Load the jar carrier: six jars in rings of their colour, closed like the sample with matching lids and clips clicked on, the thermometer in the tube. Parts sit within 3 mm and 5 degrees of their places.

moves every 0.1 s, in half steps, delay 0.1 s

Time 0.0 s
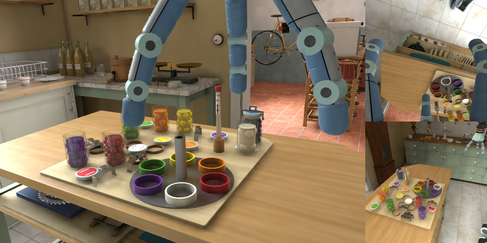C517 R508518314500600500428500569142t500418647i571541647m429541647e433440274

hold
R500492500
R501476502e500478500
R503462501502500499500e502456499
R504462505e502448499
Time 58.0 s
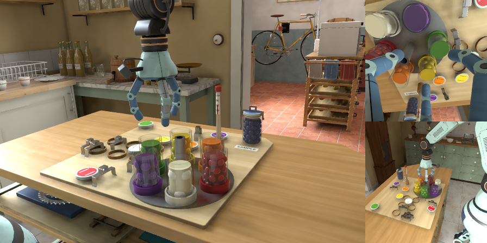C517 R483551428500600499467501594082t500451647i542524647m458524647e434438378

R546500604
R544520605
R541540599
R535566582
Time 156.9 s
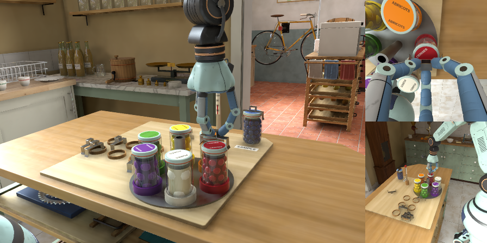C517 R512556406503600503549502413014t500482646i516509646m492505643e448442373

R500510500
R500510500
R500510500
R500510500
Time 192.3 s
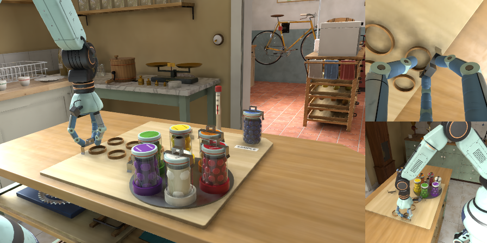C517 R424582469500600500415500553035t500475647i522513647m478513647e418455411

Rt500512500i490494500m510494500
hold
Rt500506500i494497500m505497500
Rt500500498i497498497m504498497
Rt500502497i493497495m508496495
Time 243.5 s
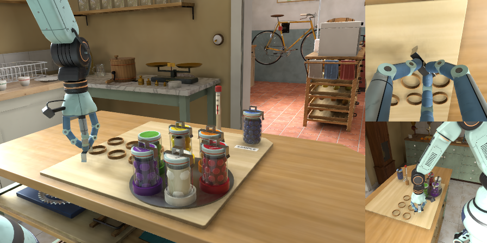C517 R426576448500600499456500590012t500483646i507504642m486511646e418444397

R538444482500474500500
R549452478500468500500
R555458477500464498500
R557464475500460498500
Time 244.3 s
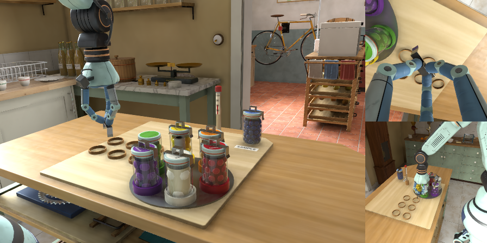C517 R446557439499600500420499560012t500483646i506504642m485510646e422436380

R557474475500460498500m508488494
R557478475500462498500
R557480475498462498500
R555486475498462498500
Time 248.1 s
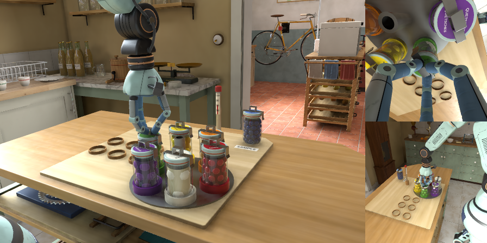C517 R474562428502600501400502504012t500485645i506504642m485511645e433439380

hold
R498510498t500504499i498499499m506496498
R498496500t500499500i499500500m501500500
R498494500t500498500i502501500m498501500
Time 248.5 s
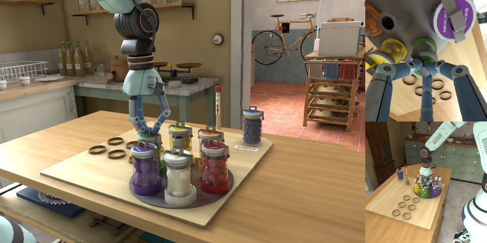C517 R474562428501600500400501504012t500484645i506504642m485511645e433439380

R498494500t500497499i504502500m497502499
hold
R500496500m498501500
Rm501499500
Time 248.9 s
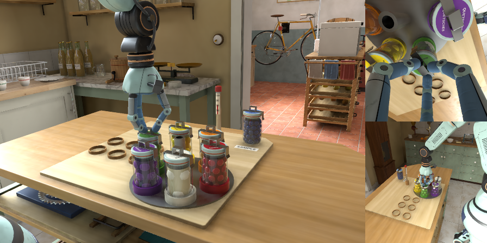C517 R473561428501600500400501504019t500481645i509506642m482513644e432439379

hold
Rt500498501i507503502m500499501
Rt500497502i508504504m498499502
Rt500496502i509504504m497500502
Ri506503502
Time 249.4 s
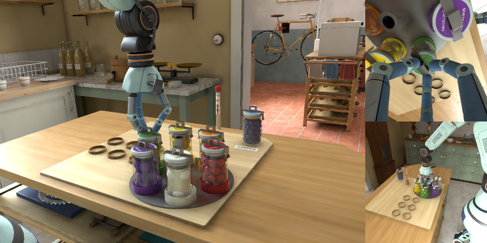C517 R473560428501600500400501504023t500479645i514508644m482512645e432438379

R500496500t500495500i506504501m496502500
R500476500t500496500
R507454503500502500500m497501500
R532446522500510502500i502501500
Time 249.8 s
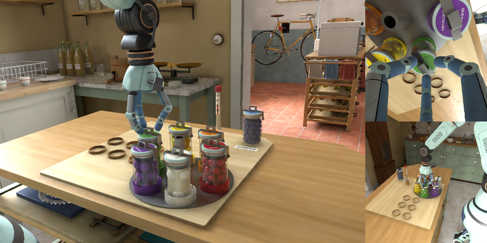C517 R474558428501600500400501504035t500474646i521513646m478513646e431438378

R559448544500518502500
R577458557500522500500
R586462562500526500500
R588464561500526500500
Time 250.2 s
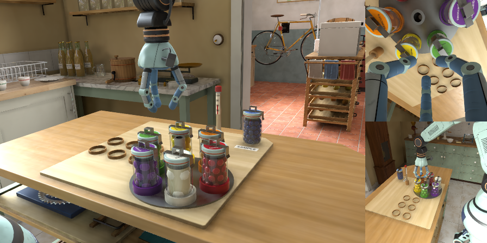C517 R485547436500600500401500515037t500473646i523514646m477513646e435440380

R588464561500526500500
R588468561500526498500
R588470561500526498500
R580476559502524498500
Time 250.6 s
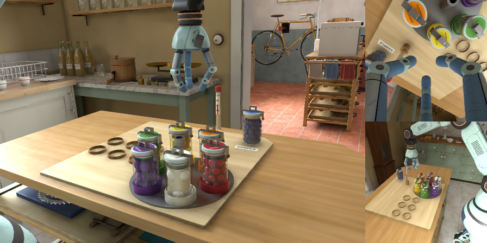C517 R504539449500600499406500535037t500473646i523514646m477513646e447450391

R568484550502520500500
R552494537502516500500
R536504523502510498500
R516504512
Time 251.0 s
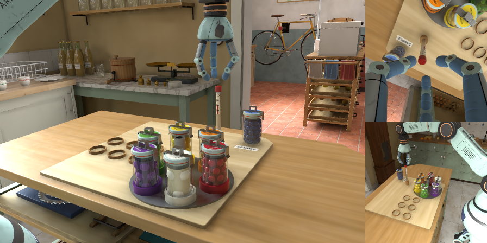C517 R520535460499600499413500550037t500473646i523514646m477513646e459465400

hold
R500500502
R500500500500500500500
hold
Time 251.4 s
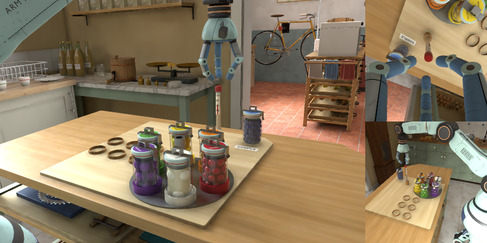C517 R522535462500600500414500551037t500473646i523514646m477513646e460468401

R500504500t500505500i496498500m504498500
R498520498
R493538495i496498500m504498500
R493548493t500505500i496498500m504498500
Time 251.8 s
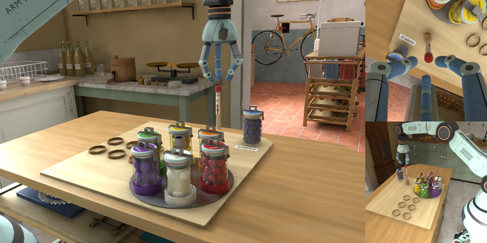C517 R522537462500600500414500551032t500476646i521513646m479512646e460468401

R495552497t500505500i496497500m504498500
R500550498m504497500
R500546500t500505500i496497500m504497500
R500538500t500505500i496498500m504497500
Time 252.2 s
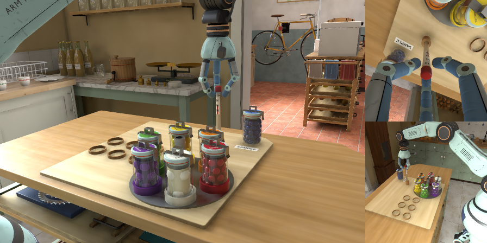C517 R521548461500600500414500551022t500482646i517510646m483510647e460468401

R500528500i496498500m504498500
R500516498t500505500i496498500m504498500
R500510500t500505500i496498500m504498500
Rt500501500i499500500m501500500
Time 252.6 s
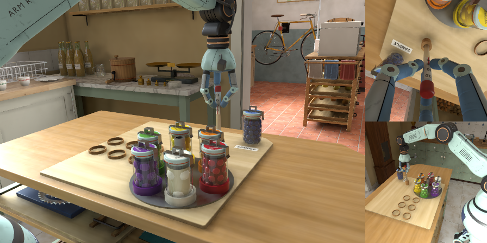C517 R521555461500600500414500551012t500487647i513508647m487507647e461470402

Rt500503498i494497497m506497497
Rt500507495i489493493m511493493
Rt500510494i486492491m514492491
hold
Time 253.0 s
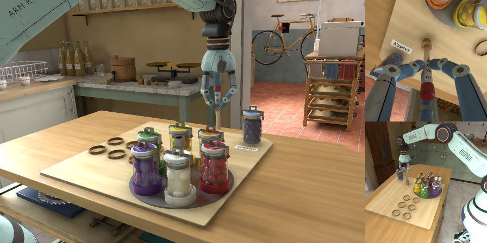C517 R521555461500600500414500551010t500489646i512507646m489506647e461470402

hold
Ri487493493
hold
hold
R500498498
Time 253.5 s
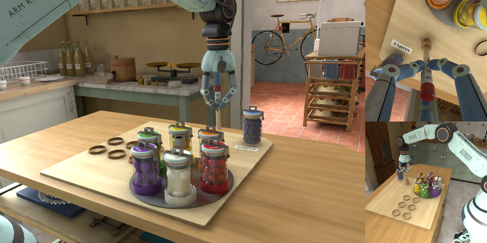C517 R521555461500600500414500551008t500489646i512507646m489506646e461470402

hold
hold
hold
R500492500
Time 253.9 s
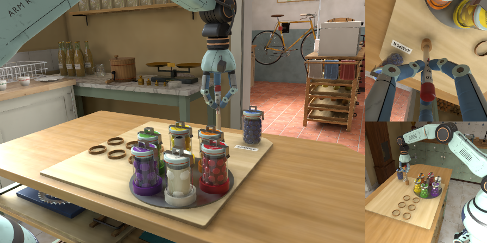C517 R521555461500600500414500551008t500489646i512507646m489506646e461470402

R500480500
R500464500
R500450500
R500434500
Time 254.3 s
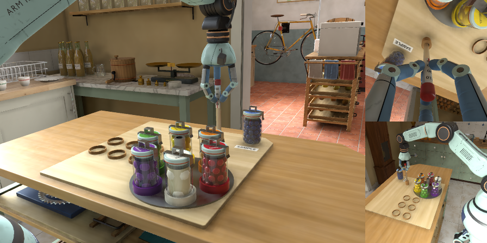C517 R521549461500600500414500551008t500489646i512507646m489506646e460468402

R497424496
R484426474t500508496m513494493
R468436450
R457448430
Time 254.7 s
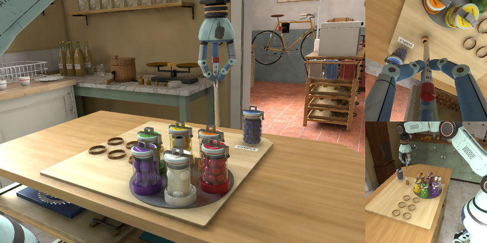C517 R518534457500600500414500551008t500489646i512507646m489506646e457462398

R451458420
R449464415
R449470415
R449472417
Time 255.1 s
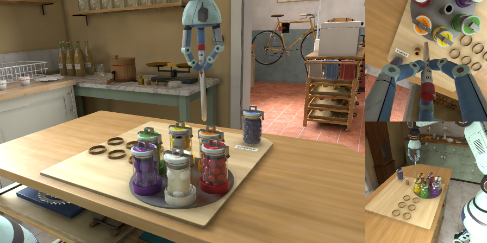C517 R507525439501600500414500551008t500489646i512507646m489506646e446446384

R452474420
R457480430
R465488441
R473498458
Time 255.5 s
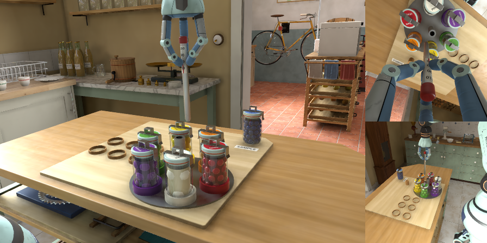C517 R497520422501600500414500551008t500489646i512507646m489506646e433436371

R482504472
R492504485
hold
R500502500
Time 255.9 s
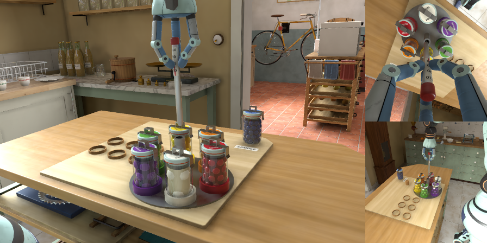C517 R494520417500600500414500551008t500489646i512507646m489506646e428433366

hold
Ri487492492m514495493
hold
hold
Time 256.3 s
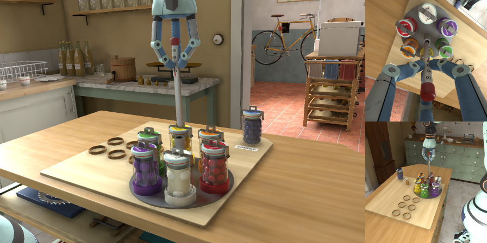C517 R494521417500600500414500551008t500489646i512507646m489506646e428433366

R500502500504500501500
R500506502
R500508500502500502500
R500510500
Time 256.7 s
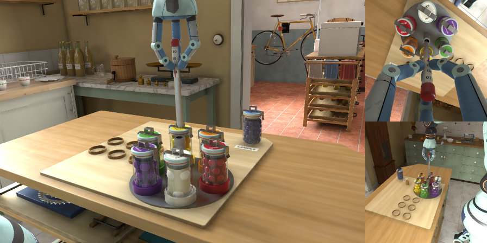C517 R494521417499600502414499551008t500489646i512507646m489506646e428433366

R500510500
R500510500
R500510500
R500508500
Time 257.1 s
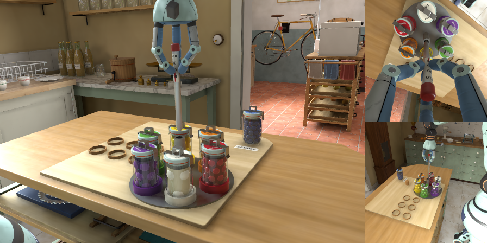C517 R494524417499600502414498551008t500489646i512507646m489506646e429434367

R498508500
R498510500
R500510500
R500508500
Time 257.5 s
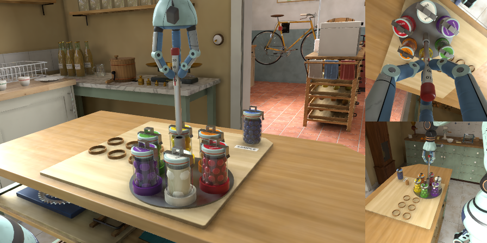C517 R493526417499600502414498551008t500489646i512507646m489506646e429434367

R500508500
R500510500
R500510500
R500510500
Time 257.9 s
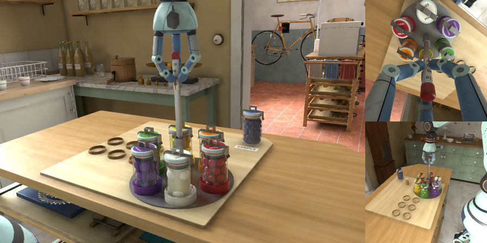C517 R493528417499600502414498551008t500489646i512507646m489506646e430434367

R500510500
R500510500i486493492
R500510500
R500506500
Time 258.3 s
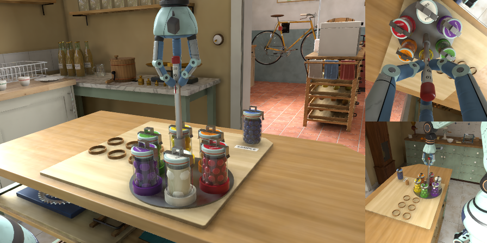C517 R494530417499600502414498551008t500489646i512507646m489506646e430434368

R500502500
hold
hold
R500510500
R500520500
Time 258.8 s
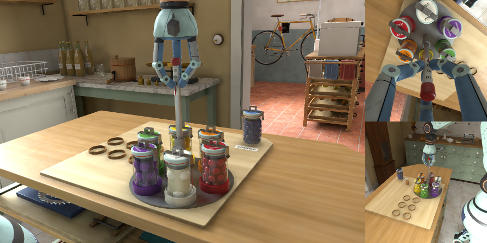C517 R494531417499600502414498551008t500489646i512507646m489506646e430434368

R500528500
R500532500
R500538500
R500542500
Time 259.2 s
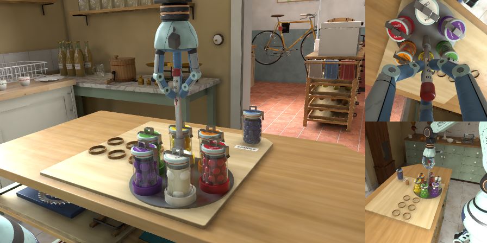C517 R494538417499600502414498551008t500489646i512507646m489506646e432435369

R500546500
R500544500
R500540498
R500532498
